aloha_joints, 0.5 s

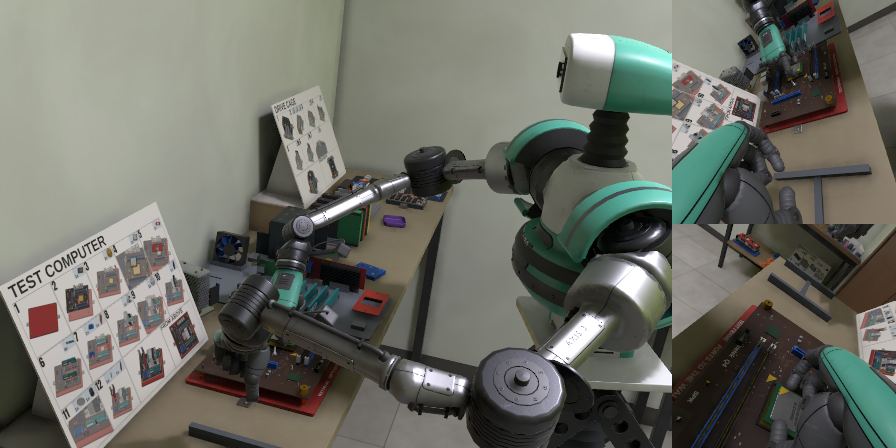R joints 71 47 -89 81 113 -50 -56, 492 -142 860, -9 4 -99, 25 97 2, 21, tips 17 22 106, 17 71 108, 7 45 63, -10 43 56, -22 42 51. L joints 60 47 -54 81 98 -75 -56, 526 194 967, 0 0 -100, -18 98 0, 8, tips 18 -30 107, 18 -64 108, 7 -44 74, -10 -41 66, -22 -39 60. Torso joints 318. Base. Camera 434 1057 1565, -1 -94 -35, -99 -3 10
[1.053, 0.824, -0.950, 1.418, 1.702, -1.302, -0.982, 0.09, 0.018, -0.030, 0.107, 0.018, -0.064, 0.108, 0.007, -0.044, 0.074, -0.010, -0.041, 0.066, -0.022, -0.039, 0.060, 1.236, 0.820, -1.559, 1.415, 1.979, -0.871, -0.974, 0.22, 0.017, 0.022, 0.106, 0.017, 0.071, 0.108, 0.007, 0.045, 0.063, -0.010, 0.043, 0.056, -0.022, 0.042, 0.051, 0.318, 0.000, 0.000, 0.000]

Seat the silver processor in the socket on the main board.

[1.053, 0.823, -0.950, 1.417, 1.702, -1.302, -0.983, 0.08, 0.018, -0.030, 0.106, 0.018, -0.064, 0.108, 0.007, -0.044, 0.074, -0.010, -0.041, 0.066, -0.021, -0.039, 0.059, 1.220, 0.826, -1.552, 1.419, 1.979, -0.849, -0.993, 0.06, 0.017, 0.026, 0.105, 0.018, 0.066, 0.106, 0.007, 0.045, 0.062, -0.010, 0.043, 0.055, -0.021, 0.042, 0.051, 0.318, 0.000, 0.000, 0.000]
